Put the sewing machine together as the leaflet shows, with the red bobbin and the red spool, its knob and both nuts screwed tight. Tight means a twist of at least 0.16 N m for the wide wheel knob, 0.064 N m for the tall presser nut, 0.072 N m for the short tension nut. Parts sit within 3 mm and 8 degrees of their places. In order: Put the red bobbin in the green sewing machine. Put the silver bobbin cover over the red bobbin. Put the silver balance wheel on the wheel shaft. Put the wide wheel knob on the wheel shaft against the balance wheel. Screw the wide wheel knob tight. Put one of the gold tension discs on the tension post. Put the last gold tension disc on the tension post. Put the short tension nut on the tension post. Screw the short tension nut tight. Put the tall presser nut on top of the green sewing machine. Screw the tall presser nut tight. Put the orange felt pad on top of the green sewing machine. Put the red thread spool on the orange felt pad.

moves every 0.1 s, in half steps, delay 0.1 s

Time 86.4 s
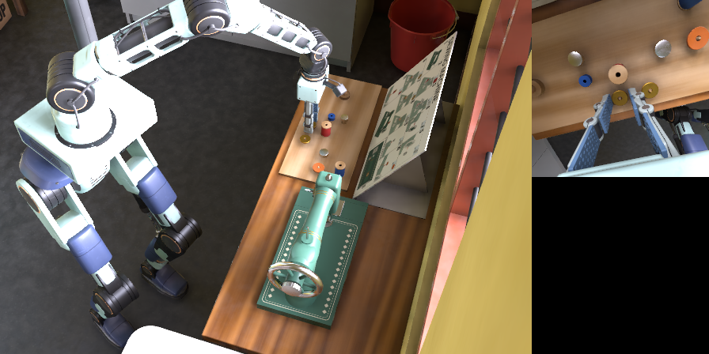C553 R521876584500600499469499405030e460751554

hold
hold
hold
hold
R500482500
R500462500499498499500
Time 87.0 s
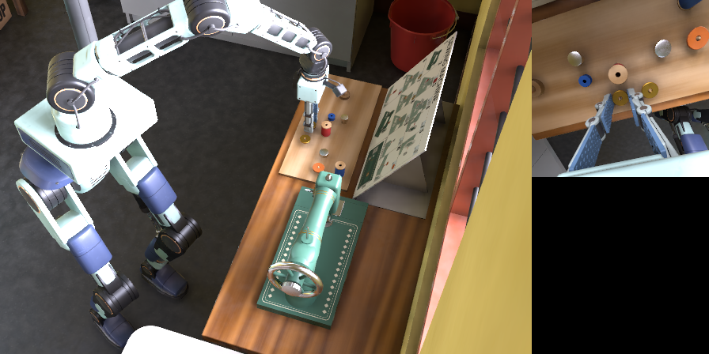C553 R521876584500600499469499405029e460751554

R498446493494494500500
R495442485489488500500
R493460475480482501500
R489482468475476504500
R490494466472474504500
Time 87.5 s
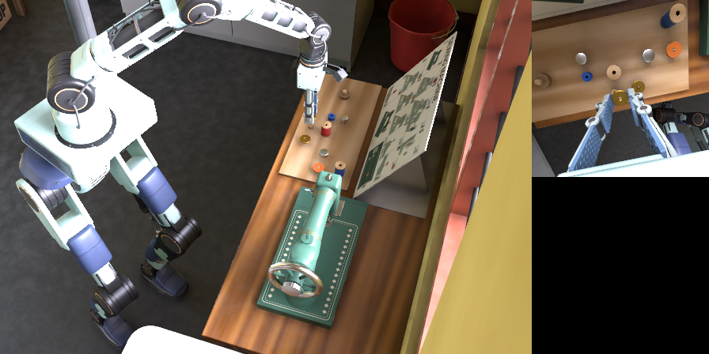C553 R519863580501599488479489403029e455743556

R492494465472474501500
R490494464472474501500
R490494464472474501500
R489494465473474502500
R489494465473474502500
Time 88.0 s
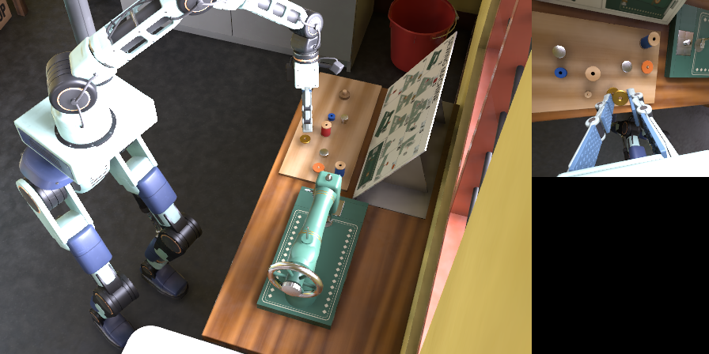C553 R517862570505593464503464407029e452742564

R490494464472474501500
R490492464472474501500e489498523
R490492464472474501500e491498522
R492492465472474501500
R490492466472474501500
